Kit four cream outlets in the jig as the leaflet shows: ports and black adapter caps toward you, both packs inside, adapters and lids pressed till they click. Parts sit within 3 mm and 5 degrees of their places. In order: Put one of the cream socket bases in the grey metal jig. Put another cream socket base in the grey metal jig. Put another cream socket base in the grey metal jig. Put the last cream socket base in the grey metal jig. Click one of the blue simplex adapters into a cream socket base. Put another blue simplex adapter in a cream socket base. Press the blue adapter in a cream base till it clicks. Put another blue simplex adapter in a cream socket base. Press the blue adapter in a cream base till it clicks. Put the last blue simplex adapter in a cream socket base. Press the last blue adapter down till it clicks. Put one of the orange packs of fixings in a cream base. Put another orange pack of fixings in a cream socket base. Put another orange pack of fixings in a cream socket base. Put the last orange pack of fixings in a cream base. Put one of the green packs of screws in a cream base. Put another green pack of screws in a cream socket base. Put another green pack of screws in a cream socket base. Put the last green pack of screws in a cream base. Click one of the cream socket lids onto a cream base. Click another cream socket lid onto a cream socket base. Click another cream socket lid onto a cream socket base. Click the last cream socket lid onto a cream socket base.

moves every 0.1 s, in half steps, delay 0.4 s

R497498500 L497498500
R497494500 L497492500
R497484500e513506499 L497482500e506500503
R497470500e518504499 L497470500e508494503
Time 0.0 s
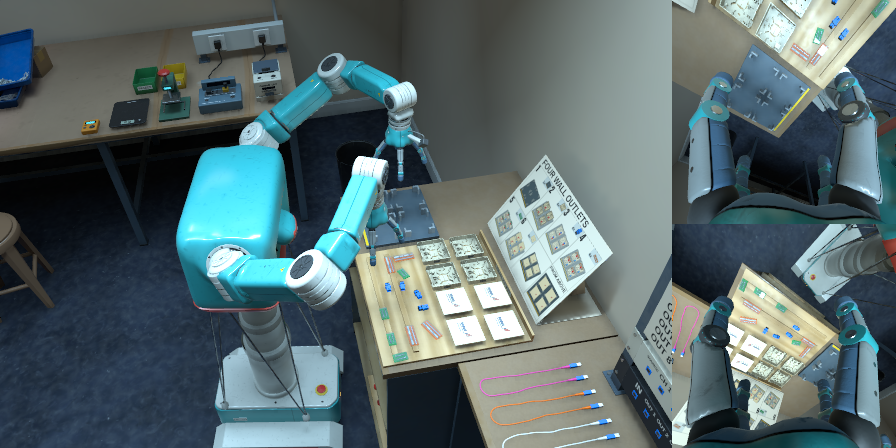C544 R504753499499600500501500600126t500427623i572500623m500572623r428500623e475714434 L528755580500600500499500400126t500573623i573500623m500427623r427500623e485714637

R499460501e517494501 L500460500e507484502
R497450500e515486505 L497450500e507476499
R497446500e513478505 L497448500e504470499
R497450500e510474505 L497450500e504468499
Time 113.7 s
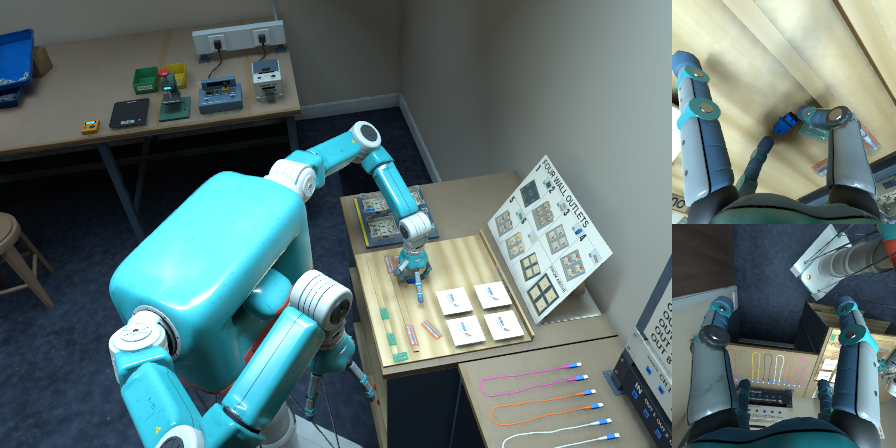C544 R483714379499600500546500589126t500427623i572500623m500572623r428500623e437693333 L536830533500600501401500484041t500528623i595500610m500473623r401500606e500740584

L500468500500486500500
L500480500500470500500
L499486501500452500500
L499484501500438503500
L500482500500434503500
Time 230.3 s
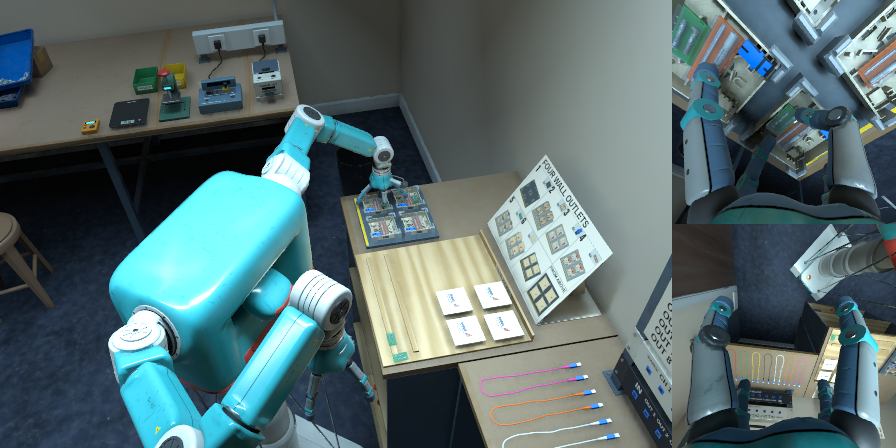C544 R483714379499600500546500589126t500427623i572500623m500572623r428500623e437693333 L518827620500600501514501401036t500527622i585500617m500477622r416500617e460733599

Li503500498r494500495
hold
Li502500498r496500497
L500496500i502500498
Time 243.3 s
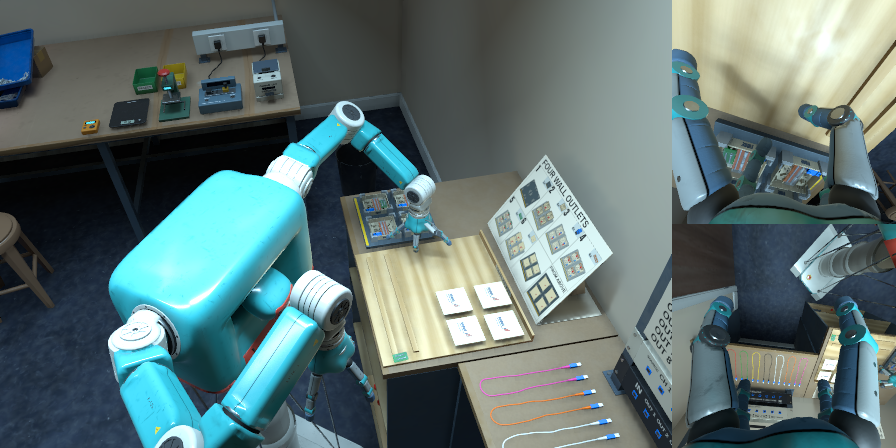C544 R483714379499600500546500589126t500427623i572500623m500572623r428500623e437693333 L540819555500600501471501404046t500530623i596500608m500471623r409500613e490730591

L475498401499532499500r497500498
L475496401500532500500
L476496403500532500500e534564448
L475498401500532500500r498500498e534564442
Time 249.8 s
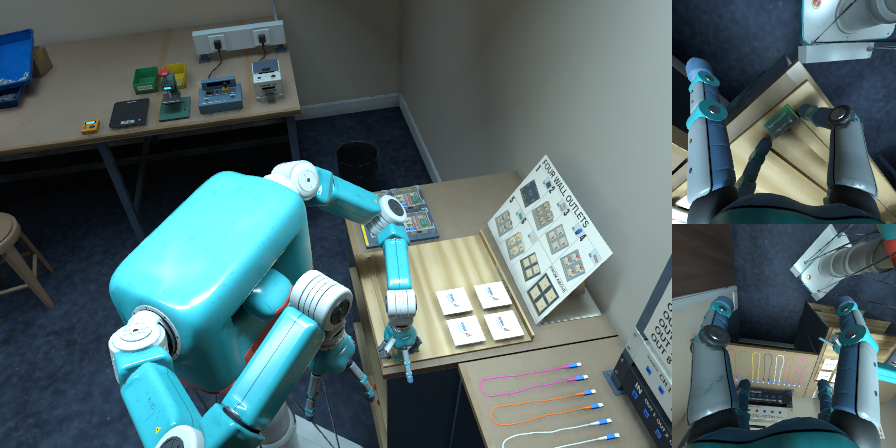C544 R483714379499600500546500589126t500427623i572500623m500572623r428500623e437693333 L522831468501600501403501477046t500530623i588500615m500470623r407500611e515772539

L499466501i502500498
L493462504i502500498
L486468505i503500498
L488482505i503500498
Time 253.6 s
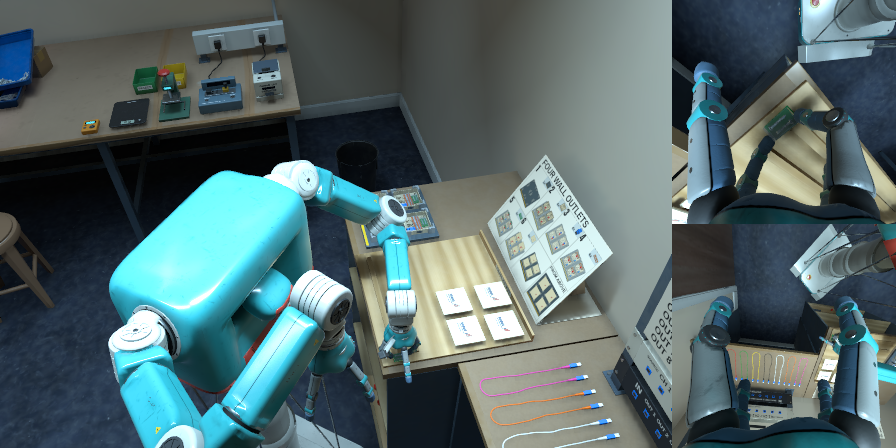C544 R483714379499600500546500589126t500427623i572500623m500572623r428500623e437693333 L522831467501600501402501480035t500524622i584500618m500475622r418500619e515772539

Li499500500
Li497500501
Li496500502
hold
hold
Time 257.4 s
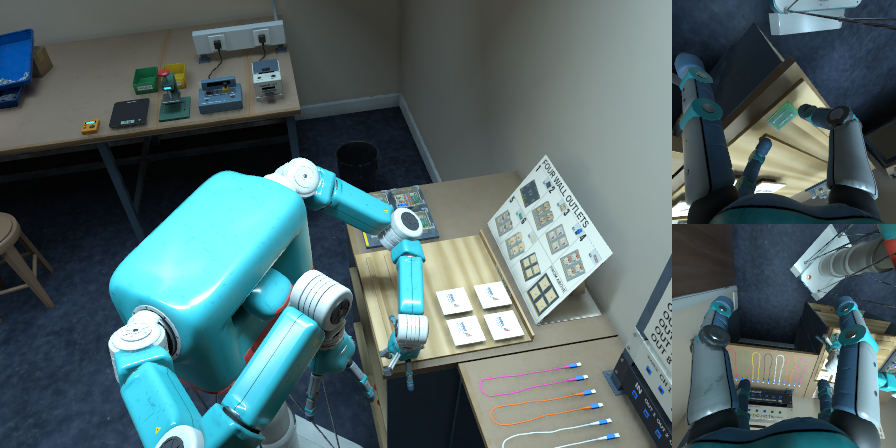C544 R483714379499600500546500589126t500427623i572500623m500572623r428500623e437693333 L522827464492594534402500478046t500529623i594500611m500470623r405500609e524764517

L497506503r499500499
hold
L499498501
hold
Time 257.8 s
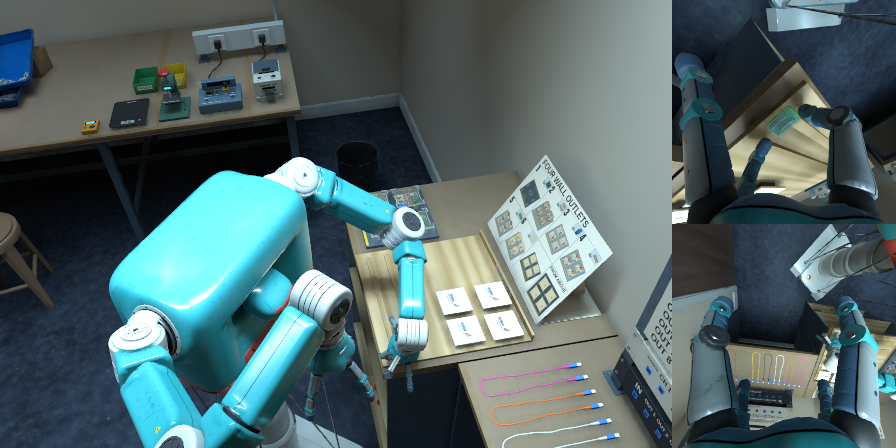C544 R483714379499600500546500589126t500427623i572500623m500572623r428500623e437693333 L522830465492593535402500478046t500529623i594500611m500470623r403500607e525763517

hold
Lt500494500m500504501r502500502
hold
Lt500494500m500505500
Lt500494500m500506500
Lt500497499m500504499
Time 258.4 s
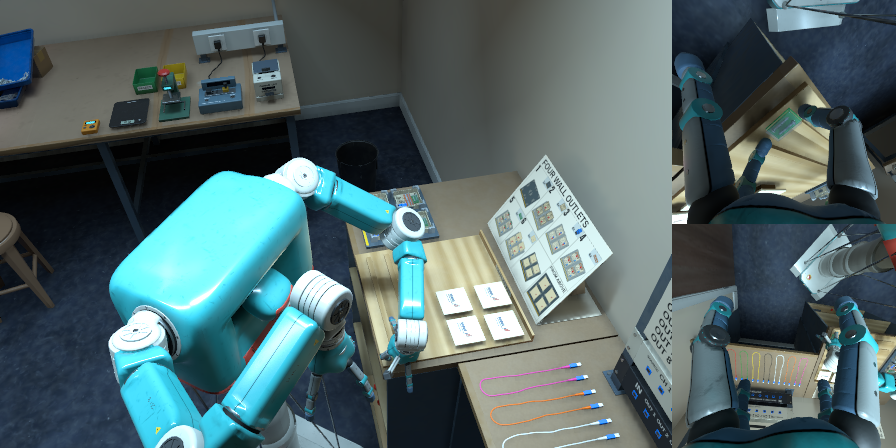C544 R483714379499600500546500589126t500427623i572500623m500572623r428500623e437693333 L522830465492593535402500478046t500529623i594500611m500470623r402500606e525763517

Lt500494497i501500499m500510496r503500503
Lt500490495i498500502m500517493r505500504
Lt500488494i495500504m500518492r505500504
Lt500493497i495500504m500512496r505500504
Lt500497499i497500502m500505498r505500504
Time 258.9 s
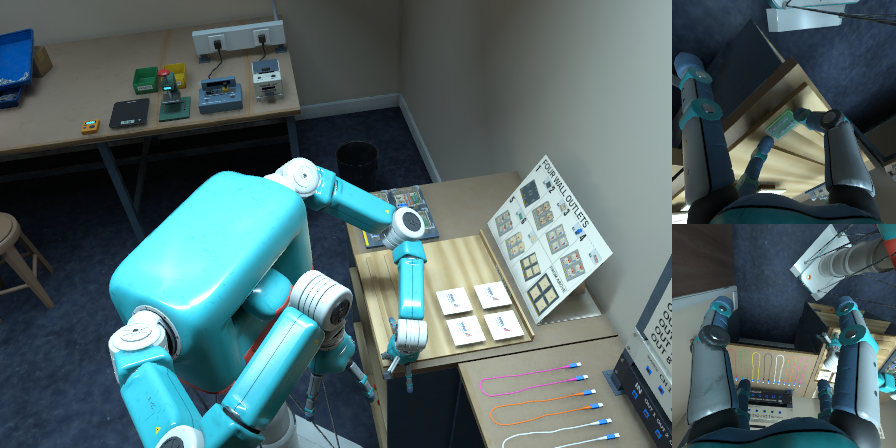C544 R483714379499600500546500589126t500427623i572500623m500572623r428500623e437693333 L522830465492594535402500478036t500523624i594500611m500474624r403500608e525763517

Lt500496499m500507498r505500504
Lt500495498m500508497r506500504
L497498503t500494498i497500502m500509497
L497482503t500493497i495500503m500511496r504500502
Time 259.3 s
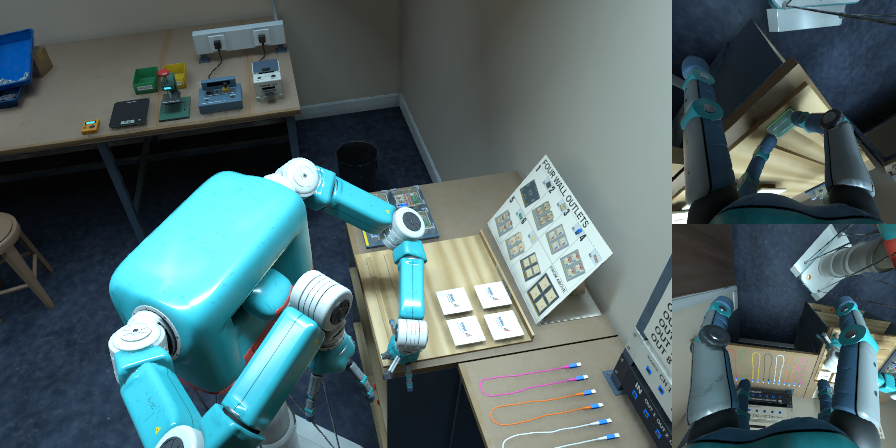C544 R483714379499600500546500589126t500427623i572500623m500572623r428500623e437693333 L522830465492594535402500478027t500519622i590500614m500479622r409500612e525763517

L501464507500498500500t500492497i495500504m500512495r505500503e515476505
L519462524500492500500t500491496i495500503m500513494r506500503e523462522
L532472547500484500500e519466545
L539478573500474500500i499500501r505500502e508474571
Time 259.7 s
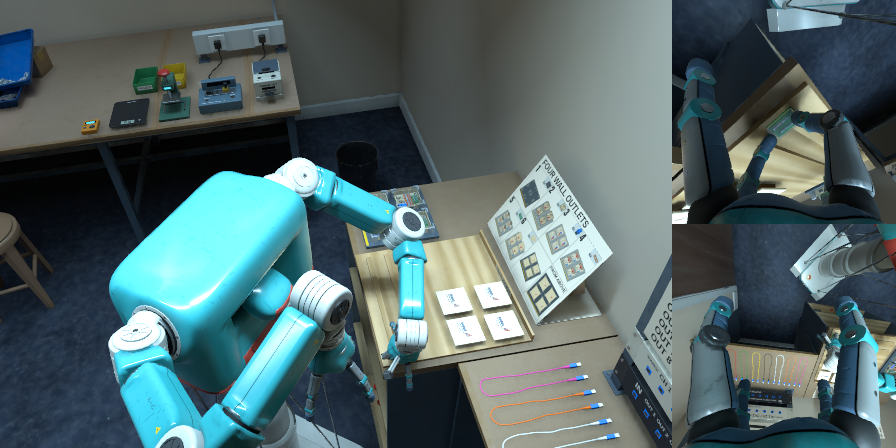C544 R483714379499600500546500589126t500427623i572500623m500572623r428500623e437693333 L522830465492594535402500478027t500520622i588500615m500479622r415500617e525763517

L540480591501468499500i498500501r504500502
L531484602500464497500
L520488606500464497500i500500499
L512490608500464497500i499500500
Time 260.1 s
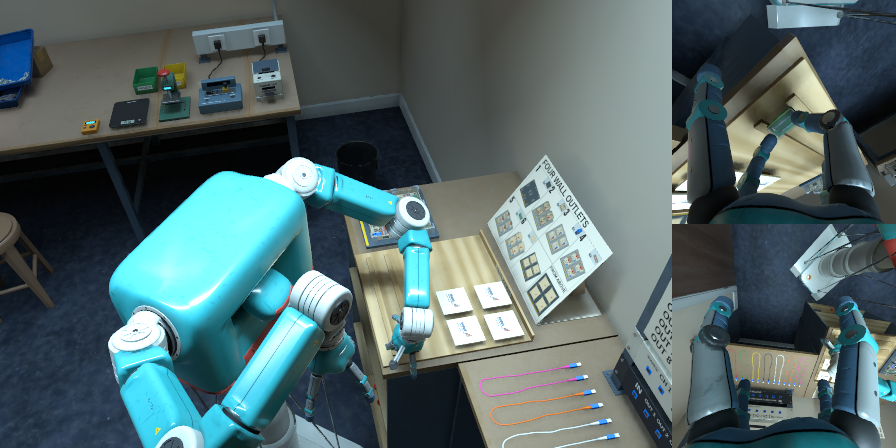C544 R483714379499600500546500589126t500427623i572500623m500572623r428500623e437693333 L527823472489594534405500470027t500520622i581500619m500479622r421500620e529756527

L506492611502464496500i498500501
L498494610500464494500i495500502
L495494610500464494500e452464595
L492494610499464493500
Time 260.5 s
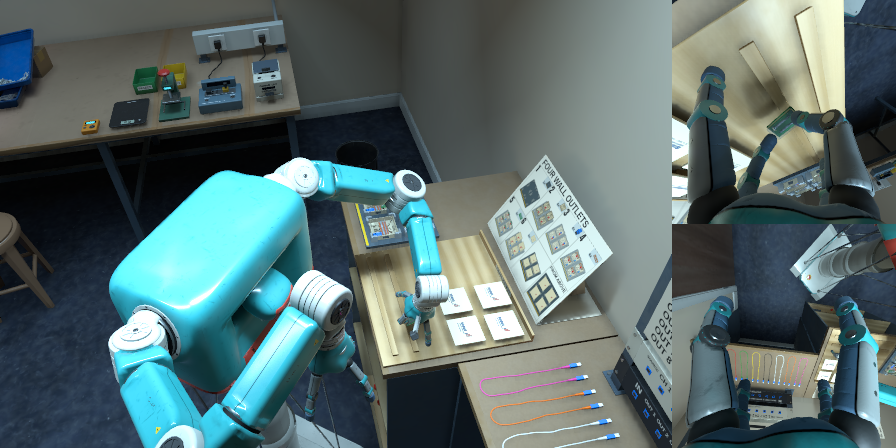C544 R483714379499600500546500589126t500427623i572500623m500572623r428500623e437693333 L533820495483594530416502446027t500520622i580500620m500479622r424500622e526749549

L491496609499464493500
L489496610499464493500
L486496610499464490500
L483496610498466489500
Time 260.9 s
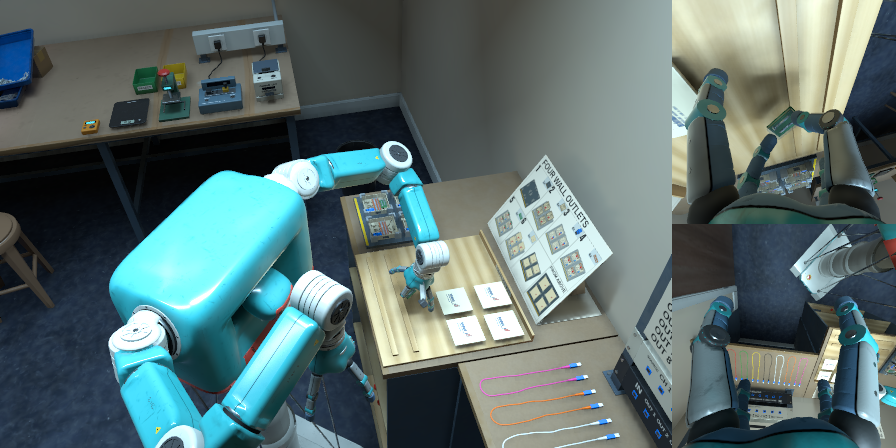C544 R483714379499600500546500589126t500427623i572500623m500572623r428500623e437693333 L533819516479595525432505427027t500520622i576500621m500479622r424500622e519743565

L482498608498466489500
L485500608496464487500
L485500608495464488500
L484500607494466487500
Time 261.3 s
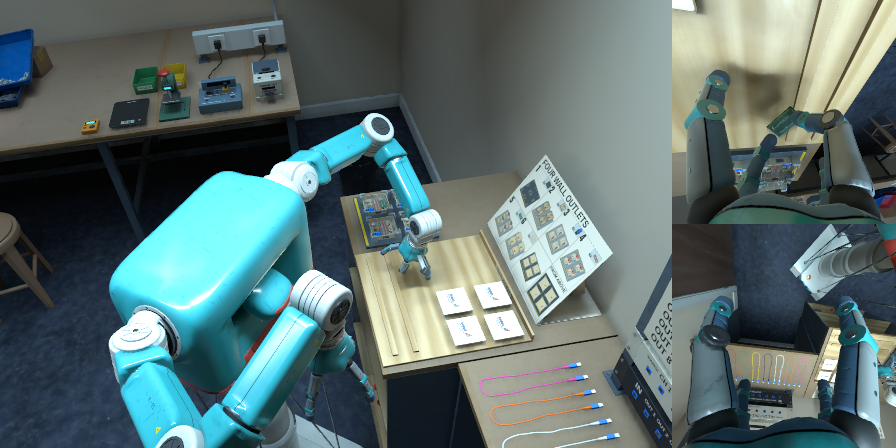C544 R483714379499600500546500589126t500427623i572500623m500572623r428500623e437693333 L530819543480596518458508410027t500520622i575500622m500479622r424500622e505724583

L484502607494466484500
L484504598494466484500
L488506584494466484500
L491510565495472486500
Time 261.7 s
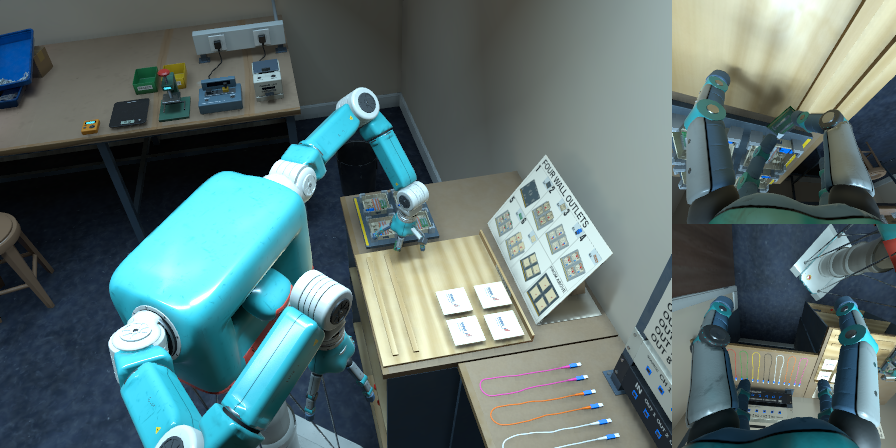C544 R483714379499600500546500589126t500427623i572500623m500572623r428500623e437693333 L527819566485598510484507402027t500520622i575500622m500479622r424500622e497708587

L494512546496482490500
L496508525497490494500
hold
hold
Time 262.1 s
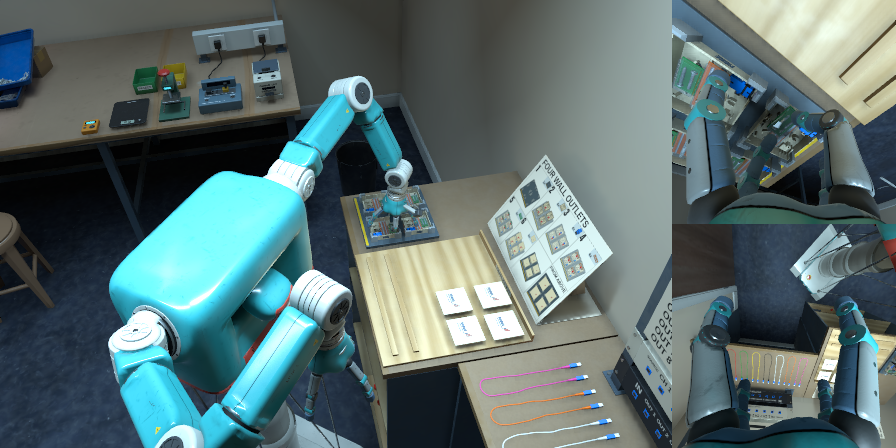C544 R483714379499600500546500589126t500427623i572500623m500572623r428500623e437693333 L524821586496600502510503401027t500520622i575500622m500479622r424500622e494703587

hold
hold
Li506500497r494500497
Li507500496r493500496
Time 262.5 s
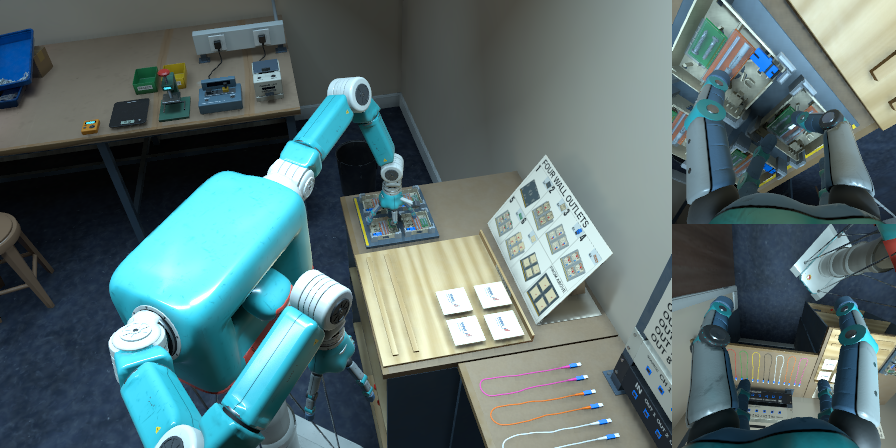C544 R483714379499600500546500589126t500427623i572500623m500572623r428500623e437693333 L524822591500600500516500401027t500520622i575500622m500479622r424500622e494703587

Li507500496r493500496
Li507500496r493500496
Li507500496r493500496
Li507500496r493500496
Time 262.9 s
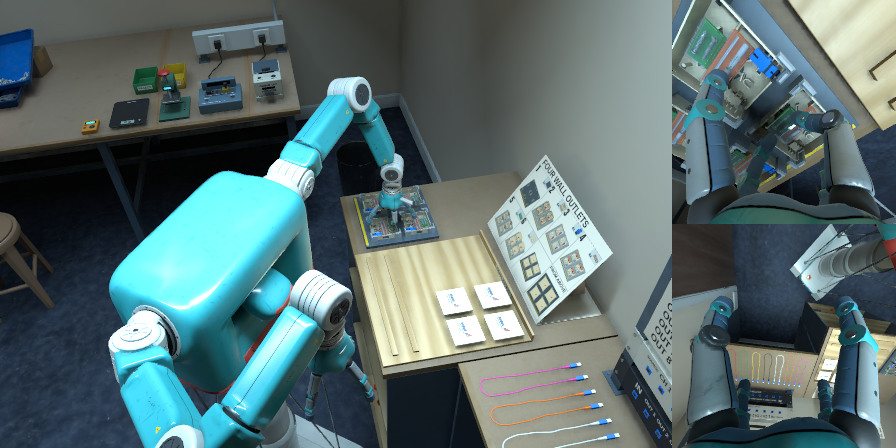C544 R483714379499600500546500589126t500427623i572500623m500572623r428500623e437693333 L524822590500600500516501401027t500520622i579500620m500479622r421500620e494703587

Li506500496r494500495
Li506500495r495500496
hold
hold
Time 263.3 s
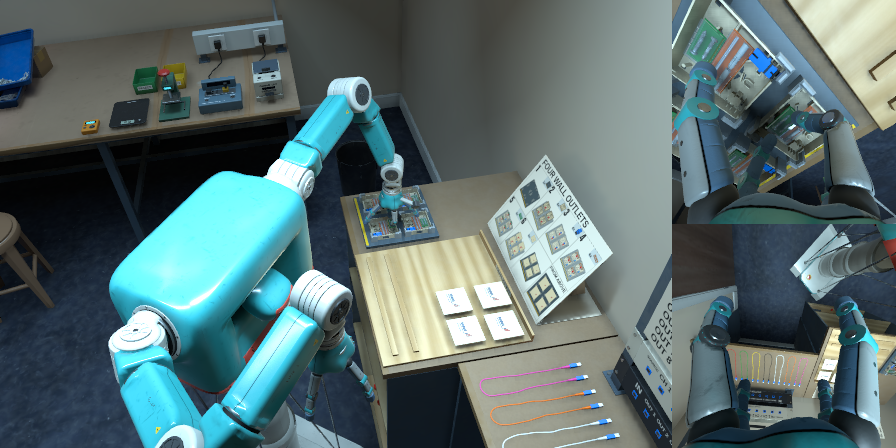C544 R483714379499600500546500589126t500427623i572500623m500572623r428500623e437693333 L524822590499600500516500401027t500520622i587500615m500479622r412500615e494703587

L499502501
L497508503500500497500
L496514501
L497516500
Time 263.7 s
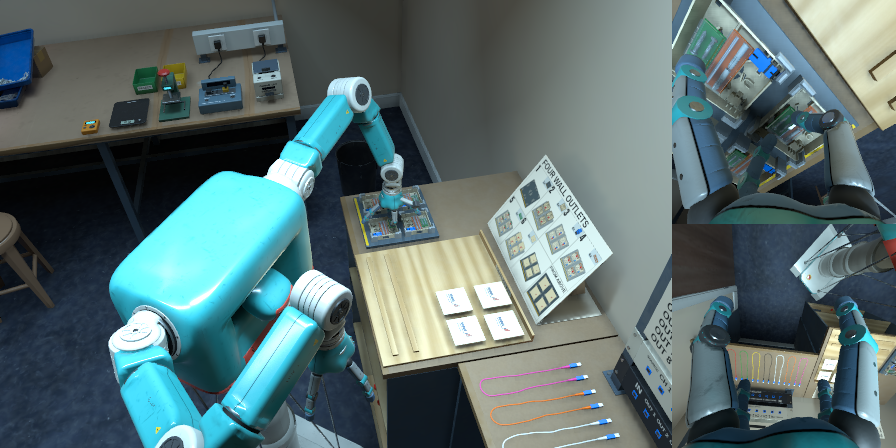C544 R483714379499600500546500589126t500427623i572500623m500572623r428500623e437693333 L524822590499600500516500401027t500520622i593500611m500479622r408500612e494703587

L500512500
L500506500
L499502501
hold
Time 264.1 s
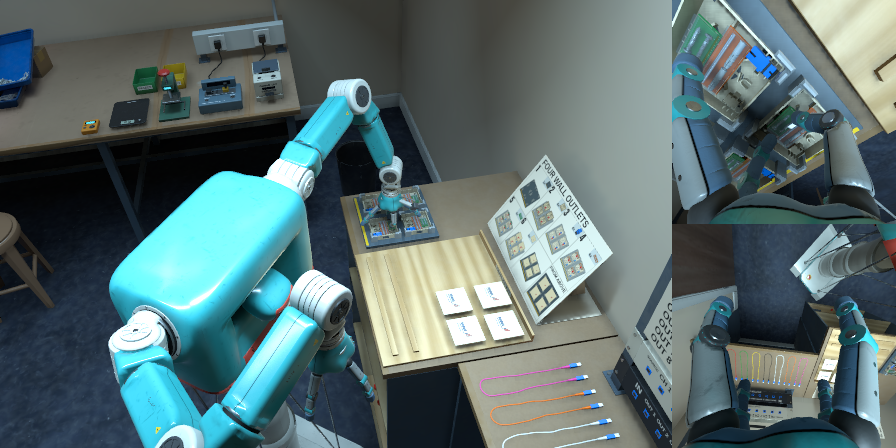C544 R483714379499600500546500589126t500427623i572500623m500572623r428500623e437693333 L523825591501600500516500401027t500520622i593500610m500479622r408500611e494705588

hold
hold
Lt500505499i503500497m500497499r495500495
Lt500504499
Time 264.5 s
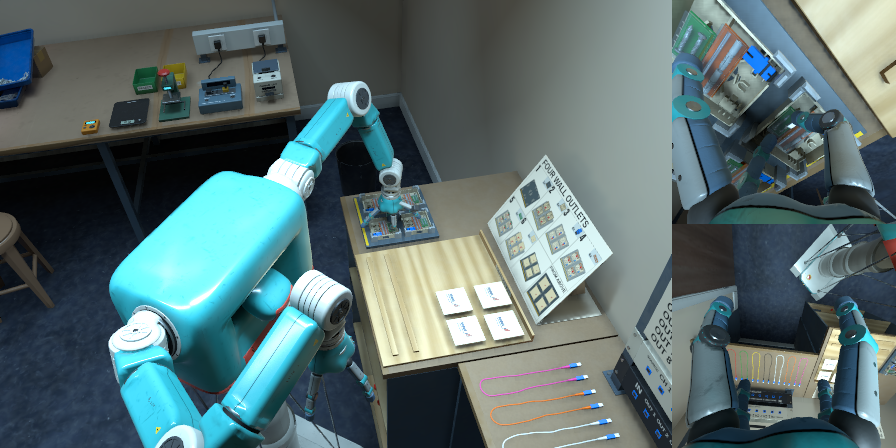C544 R483714379499600500546500589126t500427623i572500623m500572623r428500623e437693333 L523827591501600500516500401027t500520622i593500610m500479622r408500611e494707589

Lt500504499r495500496
Lt500508501i502500499m500495501r498500498
Lm500494502r498500499
Lt500505502i502500499m500493502
Li502500498m500495501
Lr499500499
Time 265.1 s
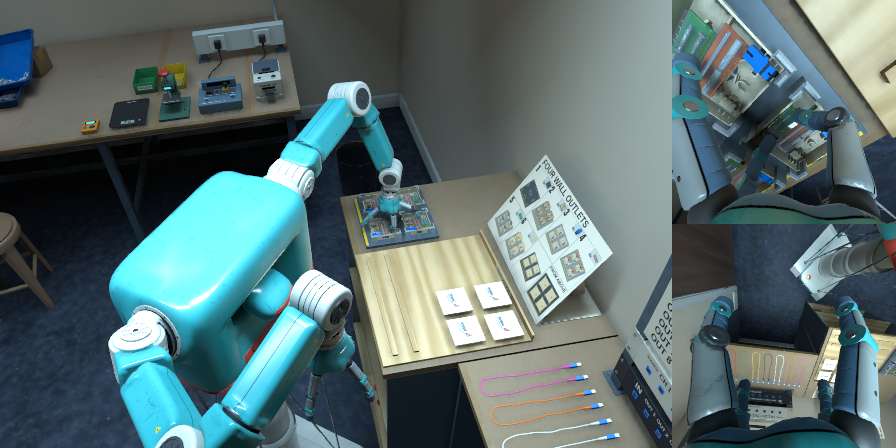C544 R483714379499600500546500589126t500427623i572500623m500572623r428500623e437693333 L523827591501600501516500401032t500523621i594500609m500477621r403500607e494707589

Lm500499500r498500498
hold
Lr498500498
Lr498500498
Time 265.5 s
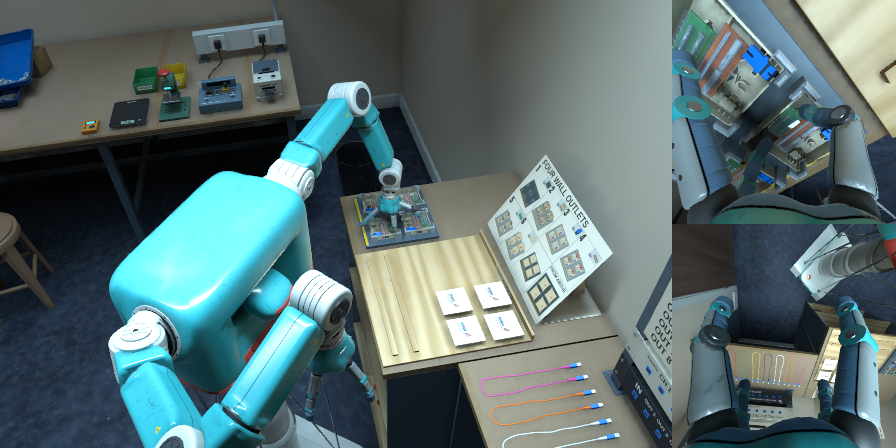C544 R483714379499600500546500589126t500427623i572500623m500572623r428500623e437693333 L523827591501600501516500401047t500530623i597500607m500470623r401500606e494707589

L500496500
L500484500
L499472501
L497478500
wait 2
